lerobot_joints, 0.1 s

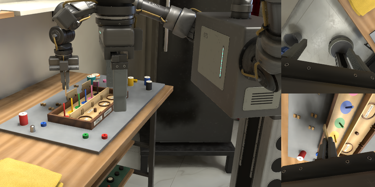R joints 113 23 -127 77 -68 26 52, 618 -279 125, 0 -1 -100, -100 0 0, 3. L joints -29 147 36 89 -82 47 125, 499 405 352, 0 0 -100, 0 -100 0, 110. Torso joints 636. Camera 560 926 549, -19 -91 -36, -98 19 2
{"right_j1.pos": 113.3, "right_j2.pos": 23.2, "right_j3.pos": -126.7, "right_j4.pos": 77.2, "right_j5.pos": -68.3, "right_j6.pos": 26.4, "right_j7.pos": 52.0, "right_grip.pos": 3, "left_j1.pos": -29.4, "left_j2.pos": 146.6, "left_j3.pos": 36.2, "left_j4.pos": 88.7, "left_j5.pos": -81.8, "left_j6.pos": 46.9, "left_j7.pos": 124.9, "left_grip.pos": 100, "t1.pos": 636.1}

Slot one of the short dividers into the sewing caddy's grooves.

{"right_j1.pos": 114.5, "right_j2.pos": 23.6, "right_j3.pos": -126.2, "right_j4.pos": 82.4, "right_j5.pos": -67.4, "right_j6.pos": 25.6, "right_j7.pos": 46.6, "right_grip.pos": 0, "left_j1.pos": -29.4, "left_j2.pos": 146.6, "left_j3.pos": 36.2, "left_j4.pos": 88.8, "left_j5.pos": -81.8, "left_j6.pos": 46.9, "left_j7.pos": 124.9, "left_grip.pos": 100, "t1.pos": 636.1}
